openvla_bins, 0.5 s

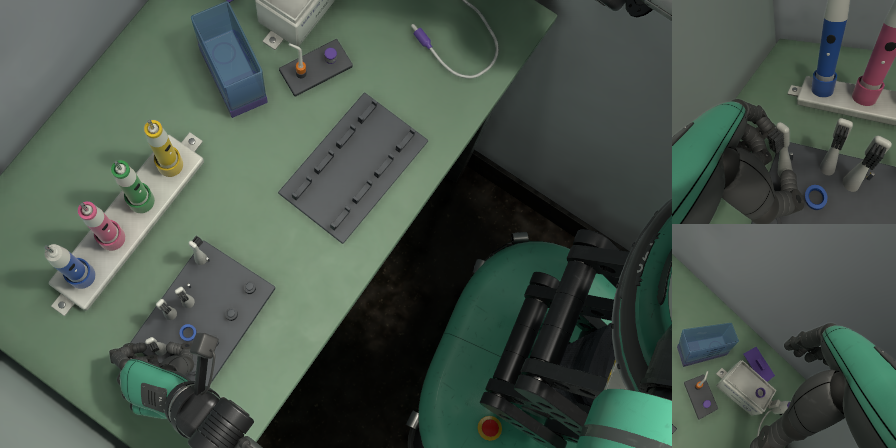R 16 -349 1081, -1 26 97, -91 -41 10, 96, tips 15 -12 123, 21 106 124, 4 106 125, -13 107 122, -28 104 102. L -244 167 1271, -2 -33 94, 100 0 2, 14, tips 18 -27 107, 18 -68 108, 7 -44 74, -10 -40 66, -21 -39 60. Base. Camera 1309, 2 -26 -97

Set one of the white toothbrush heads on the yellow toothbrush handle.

128 128 128 128 128 128 255 128 128 128 128 128 128 128 128 128 128 128 128 128 128 128 128 128 128 128 128 128 18 128 124 128 128 132 128 128 128 128 128 128 128 128 128 128 128 128 128
